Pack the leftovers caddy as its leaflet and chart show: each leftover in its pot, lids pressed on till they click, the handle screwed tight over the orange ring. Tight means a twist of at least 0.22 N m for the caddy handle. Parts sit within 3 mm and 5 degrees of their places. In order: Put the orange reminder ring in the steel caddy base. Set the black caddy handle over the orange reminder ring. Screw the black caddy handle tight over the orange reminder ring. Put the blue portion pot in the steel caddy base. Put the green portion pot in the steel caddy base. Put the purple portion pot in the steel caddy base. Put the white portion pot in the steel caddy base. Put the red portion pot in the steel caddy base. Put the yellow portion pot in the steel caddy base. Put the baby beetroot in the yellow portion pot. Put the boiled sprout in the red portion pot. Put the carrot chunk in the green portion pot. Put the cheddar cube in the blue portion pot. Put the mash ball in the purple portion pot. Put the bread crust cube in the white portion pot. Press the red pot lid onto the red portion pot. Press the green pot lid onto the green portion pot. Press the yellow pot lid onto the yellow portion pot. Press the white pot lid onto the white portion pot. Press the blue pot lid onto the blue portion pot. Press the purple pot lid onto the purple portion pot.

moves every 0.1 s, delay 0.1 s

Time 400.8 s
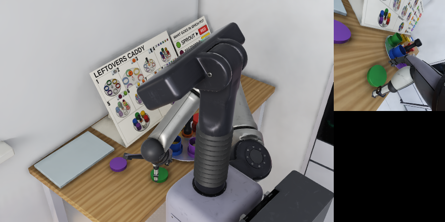C538 R495730466500600500532500595081t513492604i520587605m505587605r492534555e538640473

R495510500i500496500m500495500
R497513499i501500500m500499500
R499513499t500510501i500495501m500495500r500500499
R500511499t500501500i500497500m500498500r500500501
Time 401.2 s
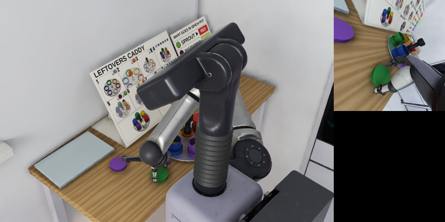C538 R494734466500600500532500595069t513500605i520582606m505581605r492534555e535643473

Rt500510501i500494501m500494500r500500499
Rt500496499i500500499m500501500r500500501
hold
hold
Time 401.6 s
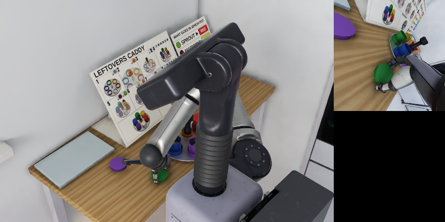C538 R494736466500600500532500595064t513502605i520578605m505579605r492534555e534644473

hold
R499500499t500509500i500491500m500491500
R499501499t500513500i500486500m500488500
Rt500513500i500487500m500488500
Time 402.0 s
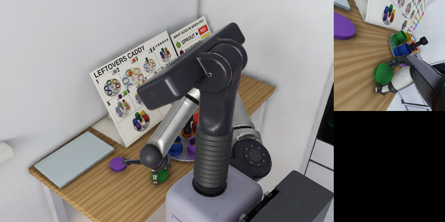C538 R494736466500600500532500595055t513505604i520573605m505573605r492534556e534644473

Rt500505500i500498500m500499499
Rt501519499i499493500m500495499r500500498
R500499499t502533494i498486499m500488497
R500493499500499500500t503535492i498483498m500485497r500500497
R500484501t503535491i498480497m499482496
